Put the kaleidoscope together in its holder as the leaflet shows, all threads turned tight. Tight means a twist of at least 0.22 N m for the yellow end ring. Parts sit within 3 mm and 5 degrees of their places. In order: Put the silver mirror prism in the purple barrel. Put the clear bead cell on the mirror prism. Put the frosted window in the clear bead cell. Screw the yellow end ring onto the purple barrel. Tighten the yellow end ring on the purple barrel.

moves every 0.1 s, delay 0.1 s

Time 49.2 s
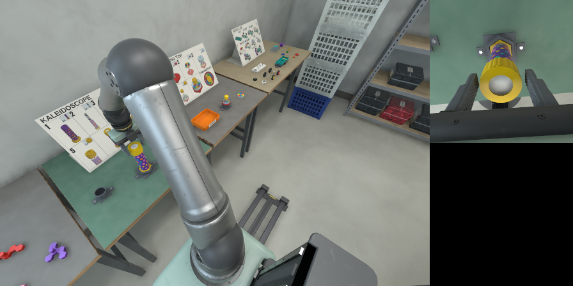C549 R416648372500600500556500583064e471538321

R500500500500448500500
R500500500500448500500
R500500500500448500500
R500500500500448500500
R500500500500448500500
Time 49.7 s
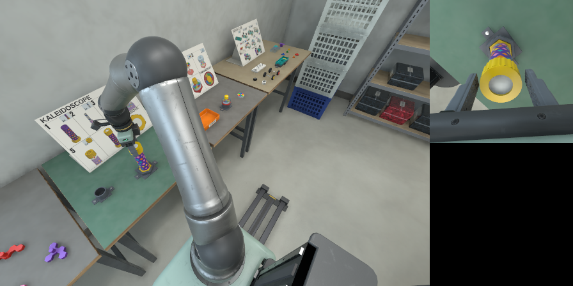C549 R416648372500600500460500592064e476539326

R500500500500448500500
R500500500500448500500
R500500500500448500500e513507514
R500501500500448500500
R500500500500448500500
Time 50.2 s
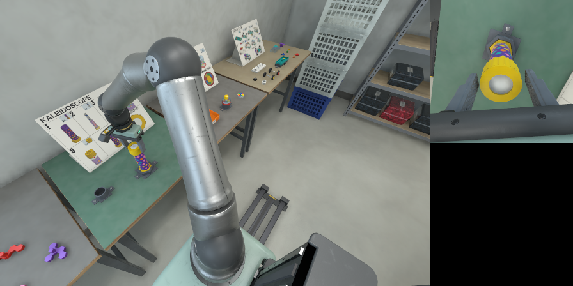C549 R416648372500600500401500515064e482542332

R500500500500447500500
R500500500500449500500
R500500500500456500500
R500500500500465500500
R500501500500480500500
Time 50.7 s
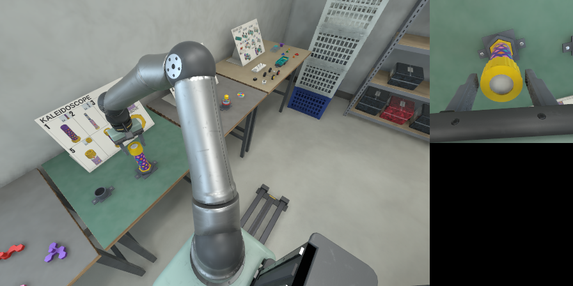C549 R416648372500600500430500428064e488545339

hold
hold
hold
R500500500500500500480
hold
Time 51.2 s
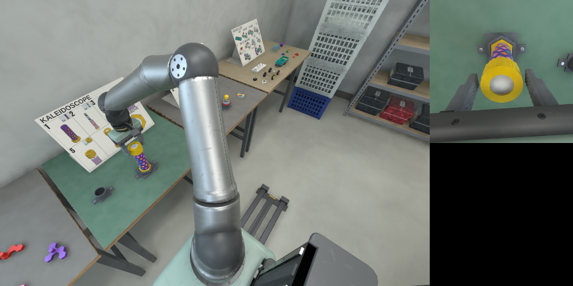C549 R416648372500600500444500417064e490546341

hold
hold
R500500500500502500500
R500500500500515500493
R500500500500529500500
R500500500500541500500
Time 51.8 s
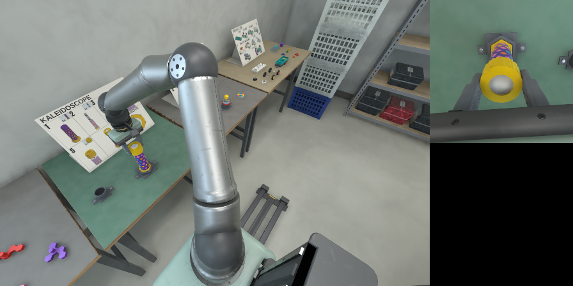C549 R416648372500600500436500423050e489546340

R500500500500548500500
R500500500500551500500
R500500500500552500500
R500500500500553500500
R500500500500553500500
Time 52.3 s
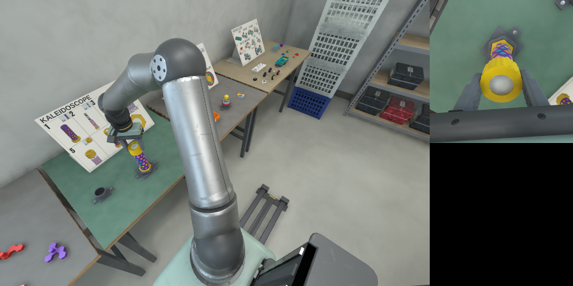C549 R416648372500600500400500502050e483542333

R500500500500552500500
R500500500500552500500
R500500500501552500500
R499500500501552500500
R500500501500552500500
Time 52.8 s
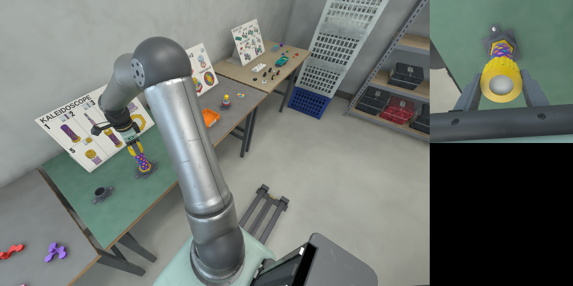C549 R417648372500600500448500586050e477539327

R500500501500552500500
R500500500501552500500
R500500500501552500500
R500500501501553500500
R500500501501553500500
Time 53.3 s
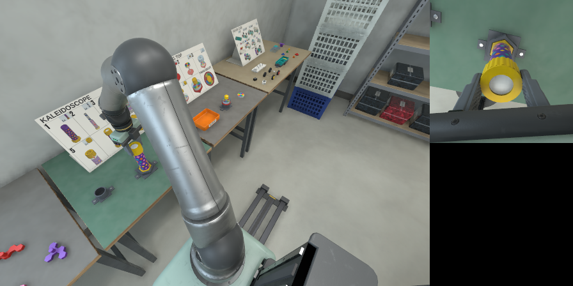C549 R416649372500600499544501590050e471538321

R500500501501552500500e493499493
R500500501501552500500
R500500501501552500500
R500500500501552499500
R500500500500552499500
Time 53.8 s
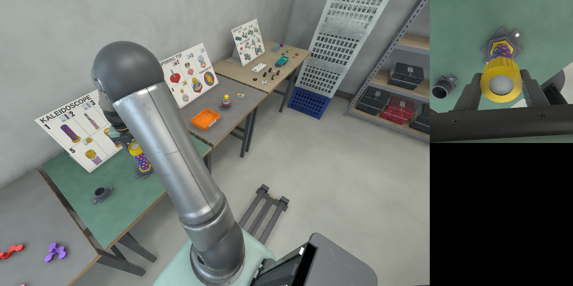C549 R416649372499600500599501511050e466538317

R500500501500552500500
R500500500500552499500
R500500500500552499500
R501500500500552500500
R501500500500552500500
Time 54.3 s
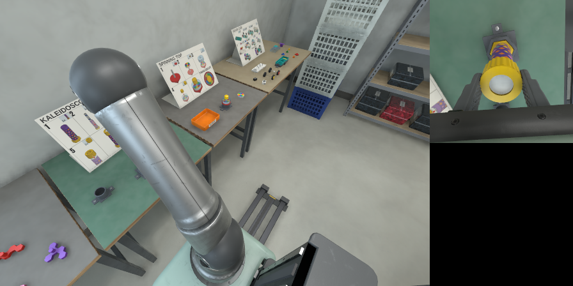C549 R416649372500600500563500422050e460539312

R500500500500553499500
R500500500500553499500
R500500499500552500500
R500500499500551500500
R500500500500544499500
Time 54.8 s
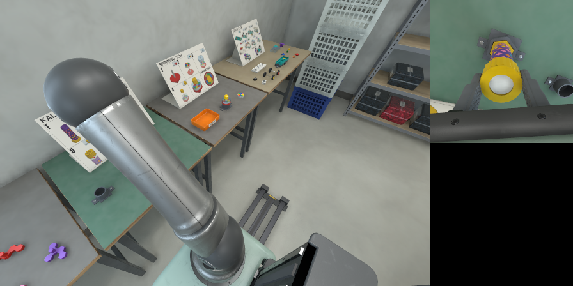C549 R416649372500600500467500405050e454540307

R500500500500536500500
R501500500500522500500
hold
hold
R500500500500503500513
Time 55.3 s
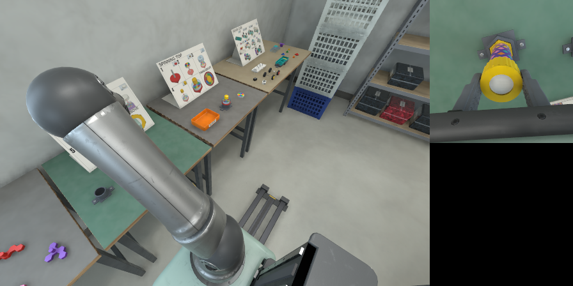C549 R416649372500600500426500433051e451541304

hold
hold
hold
hold
hold
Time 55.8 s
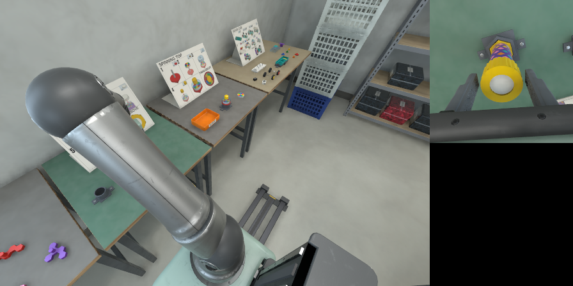C549 R416649372500600500424500435064e451541304

R500495500500500500507
R500487500500500500526
R501476499
R503469496500499500515
R510470489
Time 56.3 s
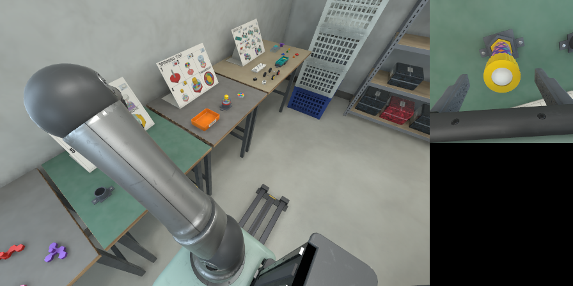C549 R417641371500600500424500435104e453539302

R517476483500500500505
R515485484
R509491490
R504496495
hold
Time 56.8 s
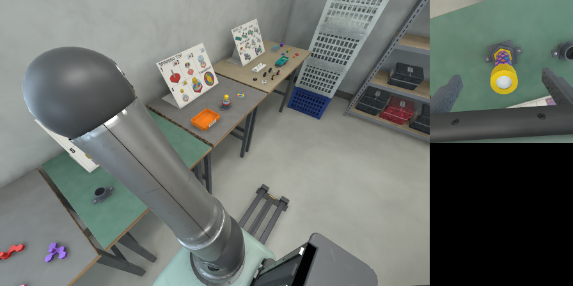C549 R423632365500600500424500435110e464532295

hold
hold
hold
hold
hold
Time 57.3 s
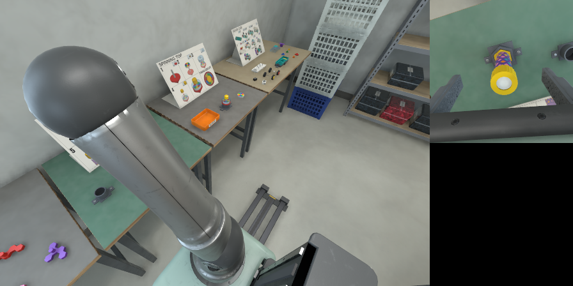C549 R423631364500600500424500435110e464532295

hold
hold
hold
hold
hold
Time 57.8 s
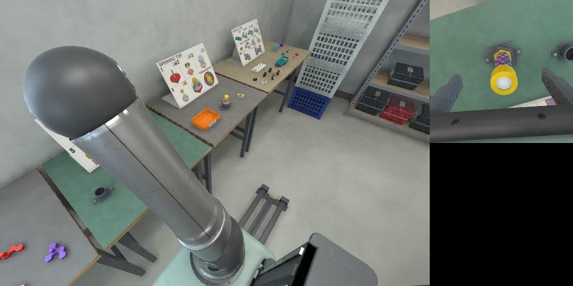C549 R423631364500600500424500435110e464532295

done
